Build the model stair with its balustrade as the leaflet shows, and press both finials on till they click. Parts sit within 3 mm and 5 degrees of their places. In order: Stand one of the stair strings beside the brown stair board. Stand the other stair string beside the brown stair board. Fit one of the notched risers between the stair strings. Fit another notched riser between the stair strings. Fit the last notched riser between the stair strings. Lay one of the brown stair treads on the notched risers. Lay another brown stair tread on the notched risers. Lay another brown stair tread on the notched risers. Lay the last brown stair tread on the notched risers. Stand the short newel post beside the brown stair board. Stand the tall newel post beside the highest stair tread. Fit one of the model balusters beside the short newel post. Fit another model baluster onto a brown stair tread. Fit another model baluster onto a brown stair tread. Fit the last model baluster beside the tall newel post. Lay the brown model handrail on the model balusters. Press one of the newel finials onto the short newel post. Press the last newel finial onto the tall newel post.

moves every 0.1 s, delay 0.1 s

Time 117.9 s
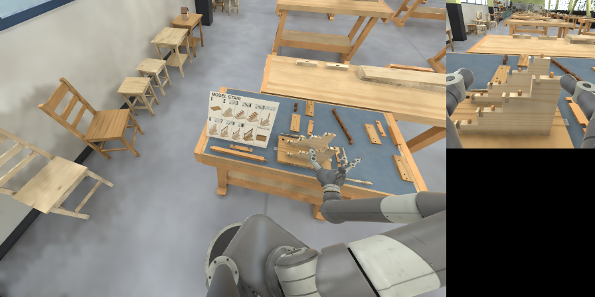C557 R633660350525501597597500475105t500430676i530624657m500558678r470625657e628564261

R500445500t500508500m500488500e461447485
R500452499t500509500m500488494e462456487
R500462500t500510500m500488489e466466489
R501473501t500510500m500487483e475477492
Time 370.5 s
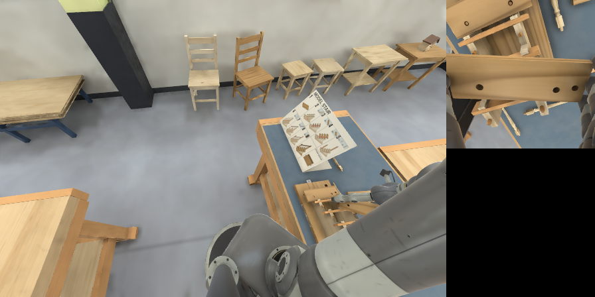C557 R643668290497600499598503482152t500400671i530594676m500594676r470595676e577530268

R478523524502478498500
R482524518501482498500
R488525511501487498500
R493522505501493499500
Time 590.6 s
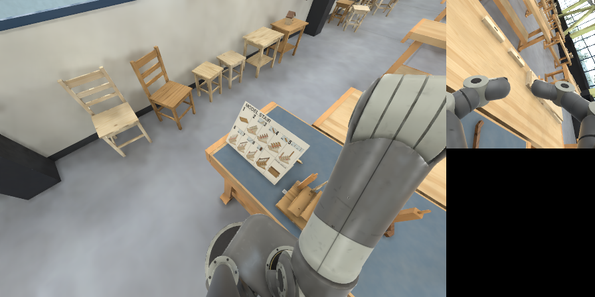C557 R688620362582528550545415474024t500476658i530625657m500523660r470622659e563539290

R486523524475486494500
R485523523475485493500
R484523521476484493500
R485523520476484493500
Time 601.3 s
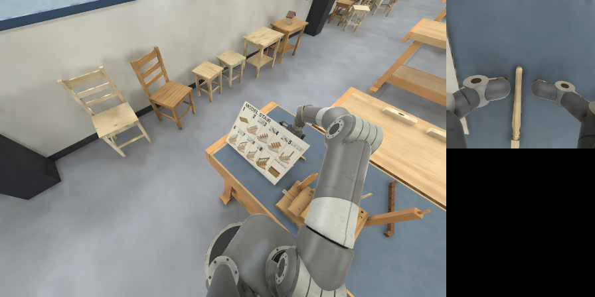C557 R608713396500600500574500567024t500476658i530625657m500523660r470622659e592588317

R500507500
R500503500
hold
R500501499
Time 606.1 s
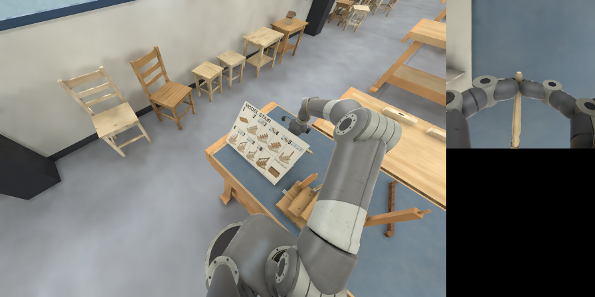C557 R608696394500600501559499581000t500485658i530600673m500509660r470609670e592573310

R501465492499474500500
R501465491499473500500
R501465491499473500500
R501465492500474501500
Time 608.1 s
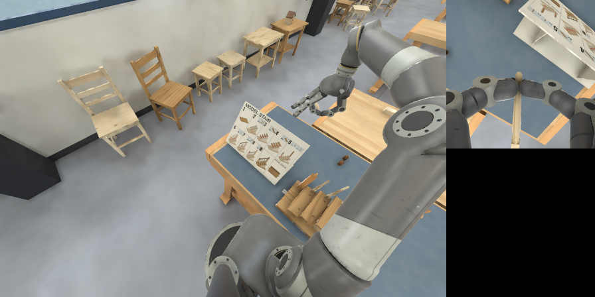C557 R610622375496597478402500519000t500485658i530600673m500509659r470609670e591553294

R501494476488478499500
R501498473488478498500
R501500472488479498500
R501501473488479497500
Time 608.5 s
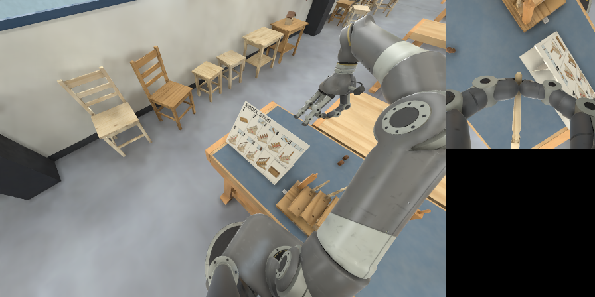C557 R611619364507592462401501484000t500485658i530600673m500508659r470609670e587549292

R501501471488479496500
R501501467488478495500
R501501463487479493500e488481481
R501501460487480492500
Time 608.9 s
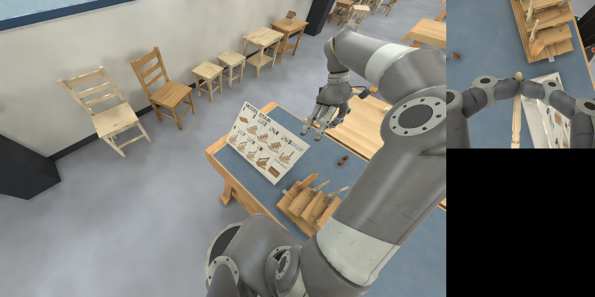C557 R612619350527584453412501452000t500485658i530600673m500508659r470609670e581541285

R502502457486482491500
R502502453485485489500
R502502449485489487500
R503502447485493486500
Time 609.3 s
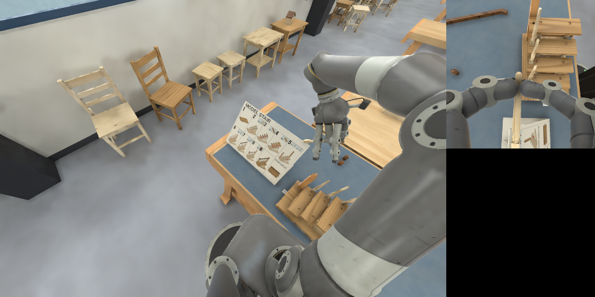C557 R613620330551567447428500431000t500485658i530600673m500508659r470609670e574532275

R504502445485497486500
R504503444485499485500
R504503443485500484500
R504503443485501484500
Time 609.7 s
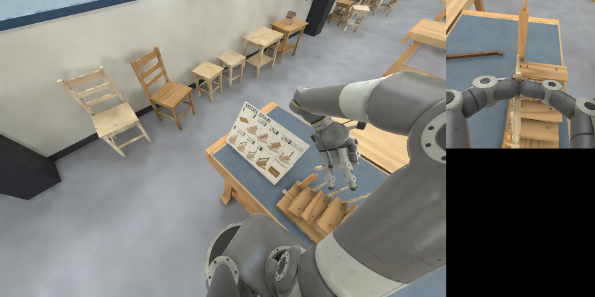C557 R615620305567542438432500427000t500485658i530600673m500508659r470609670e568529271

R505502445485501484500e502503505
R507502449486501485500
R513503459489501488500
R518503472491501490500
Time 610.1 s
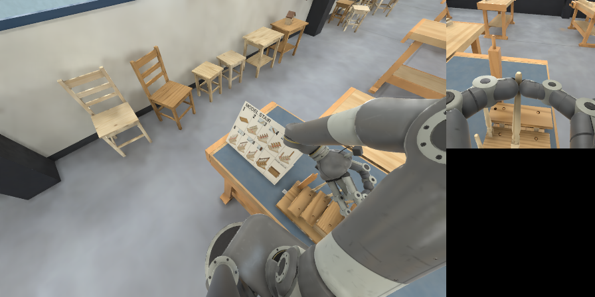C557 R618620282572512432432500427000t500485658i530600673m500508659r470609670e570531273

R526502487493501493500
R533501501496500496500
R536502509
R535504512500500499500
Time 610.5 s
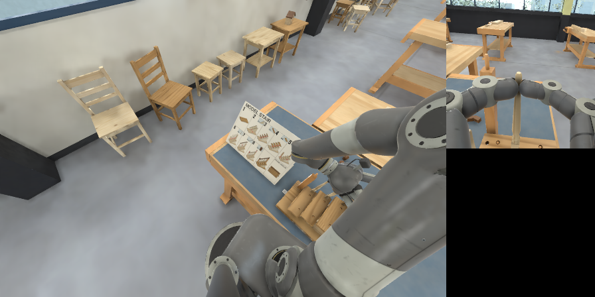C557 R631620278572500431431499428000t500485658i530600673m500508659r470609670e575534278

R531507511e517510509
R526511506
R518513501
R511512499
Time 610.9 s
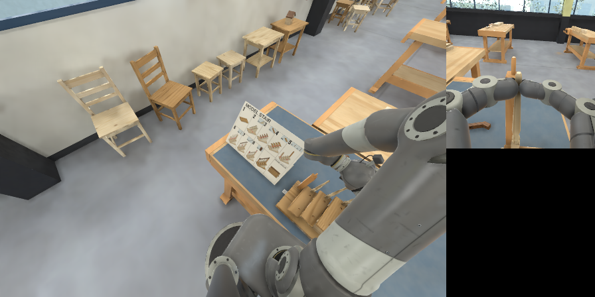C557 R643624282572500431431500428000t500485658i530600673m500508659r470609670e582539282

R505510498
R503507498
hold
hold
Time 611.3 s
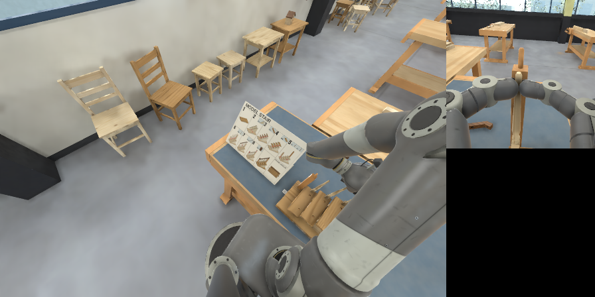C557 R646628281572500431431500428000t500485658i530600673m500508659r470609670e584541284

hold
R500502500502500501500
R500504500503500502500
R500505500502500502500
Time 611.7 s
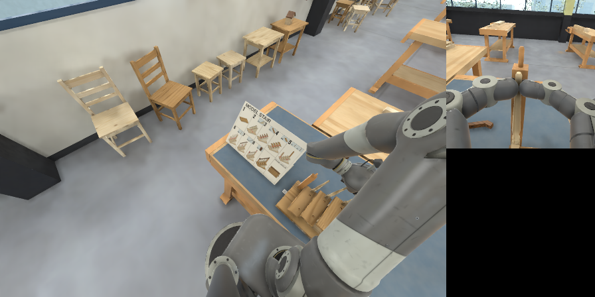C557 R646628281572502431431501428000t500485658i530600673m500508659r470609670e584540283

R500504500
R500502500
hold
hold
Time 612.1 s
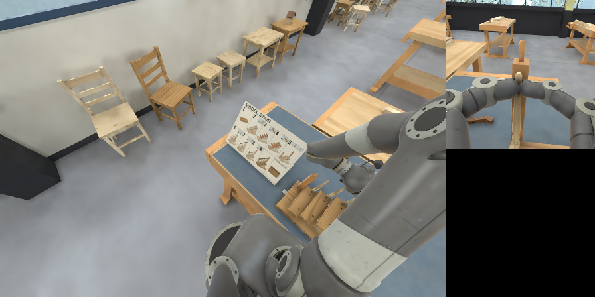C557 R646630281572503431431501428000t500485658i530600673m500508659r470609670e585541283

R500501499
hold
R500502500
R500503500
R500504500
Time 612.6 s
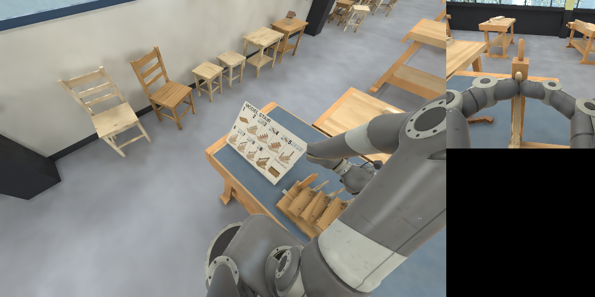C557 R646631281572503431431501428000t500485658i530600673m500508659r470609670e585541284

R500503500
R500502500
R500502500
hold
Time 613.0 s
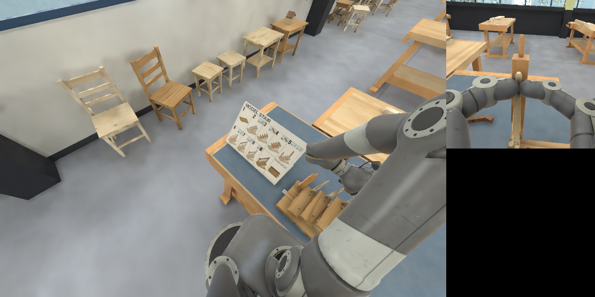C557 R646632281572503431431501428000t500485658i530600673m500508659r470609670e586542284

hold
hold
R500501500500499500500
R500503500500498500500
R500504499501498501500
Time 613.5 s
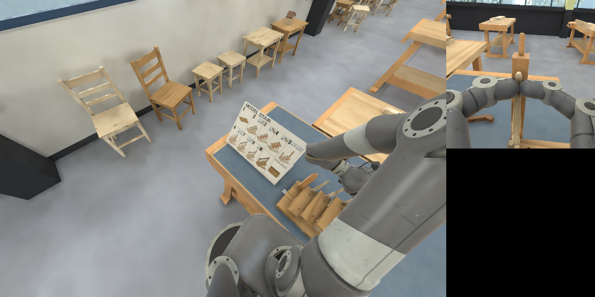C557 R646632281573503432432501427000t500485658i530600673m500508659r470609670e586542285

R500504499501498501500
R500502500
hold
hold
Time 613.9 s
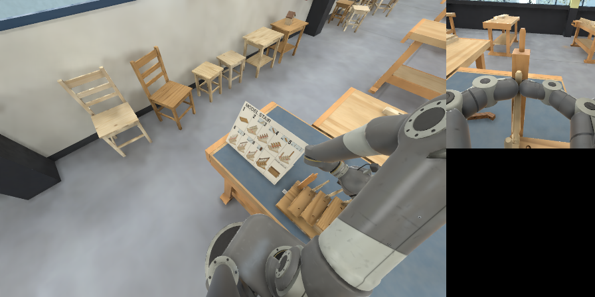C557 R646634281575505433433501425000t500485658i530600673m500508659r470609670e586542284

hold
Rm500497499
Rt500501500m500499500r500501500
Rt500499500m500501500
Rt500497500m500502500
Rt500496500m500504500r500500501
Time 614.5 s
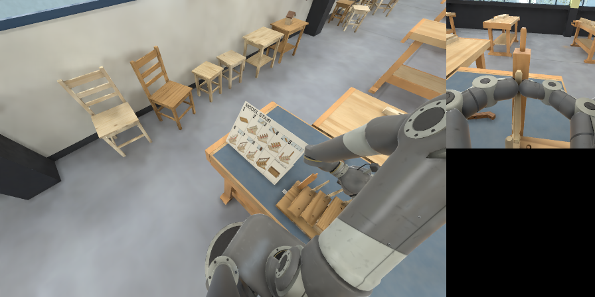C557 R646634281575505433433501425001t500485658i530600673m500509660r470608670e586542284

Rt500494500i500507496m500508500r500504498
Rt500497500i500515491m500508500r500509493
Rt500498500i500518489r500512491
Ri500516489r500509493
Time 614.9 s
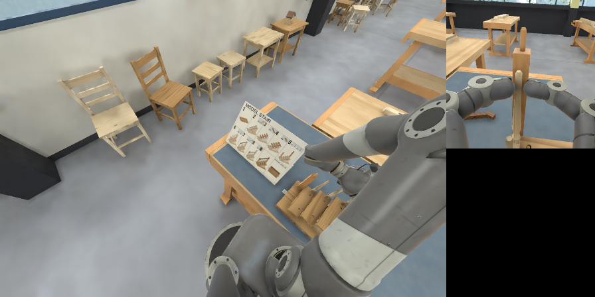C557 R646634281575505433433501425013t500480658i530610668m500516660r470614666e586542284

Ri500510492r500508493
Ri500506495
Ri500504497r500503497
Rr500505496
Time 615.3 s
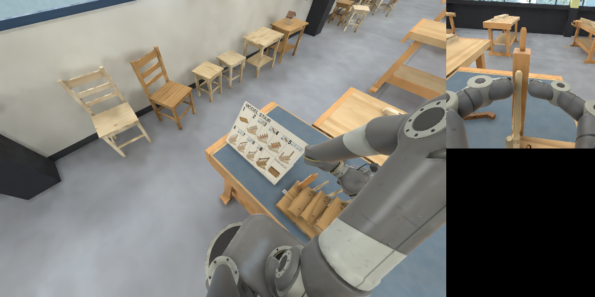C557 R646634281574505433433501425015t500480658i530623658m500518660r470621661e586542284

hold
hold
R498498502r500501499
R494495505
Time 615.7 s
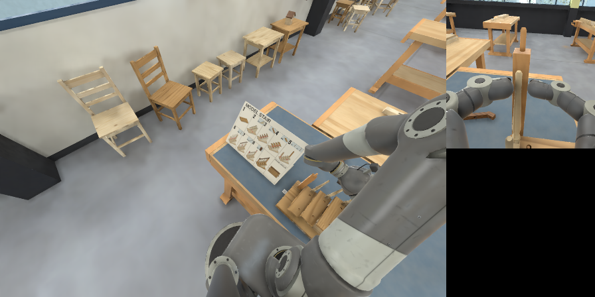C557 R645634281574505433433501425015t500480658i530625657m500518660r470625657e586542284

R491492508e495497499
R489490510e493496499
R491491509e492497500
R493493506e494498500
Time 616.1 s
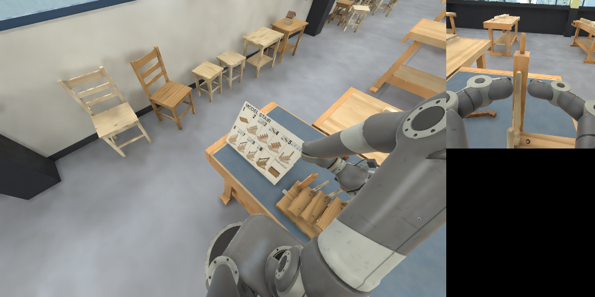C557 R641630285575505434433501425015t500480658i530625657m500518660r470625657e582540284

R497497503
hold
hold
Rt500498503i500498501m500503503r500498502
